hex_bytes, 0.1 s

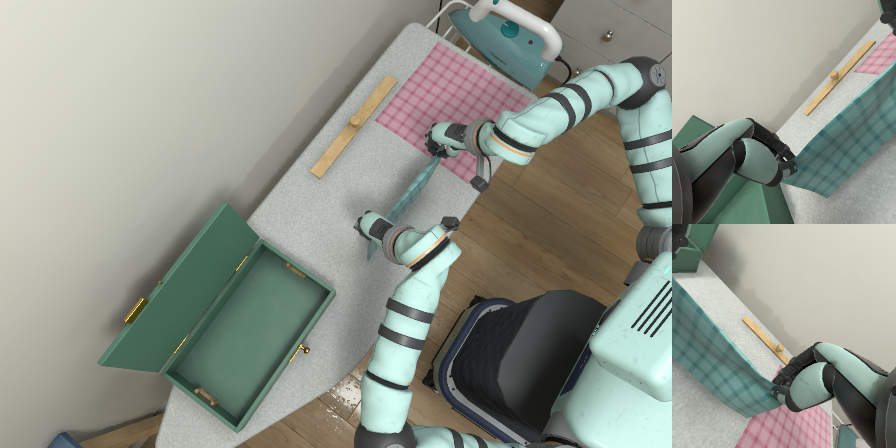R 190 898 373, -1 100 0, -79 -1 61, 0, tips 13 34 103, 17 45 104, 4 46 104. L 63 897 209, -1 100 1, 79 1 -62, 0, tips 13 -35 103, 17 -46 105, 3 -44 103. Base. Camera 1921, -1 97 25, 100 1 0

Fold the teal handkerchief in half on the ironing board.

80280C822800800800FFF8008008008008008008008008007FF7EA822800800800FFF800800800800800800800800800800800800
